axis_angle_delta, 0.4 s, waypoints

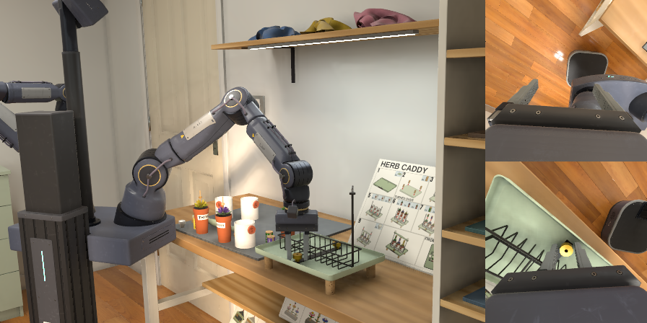R -3 -688 70, 0 0 -100, -28 96 0, 33. L 221 268 289, 0 0 -100, 0 -100 0, 110. Base. Camera -1307 -1115 564, 90 40 -17, 40 -92 -4

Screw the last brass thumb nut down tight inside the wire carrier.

right position: 0.0 0.0 0.0; rotation: 0.00 0.00 1.00 53.5
left position: 0.0 0.0 0.0
base: 0.0 0.0 0.0
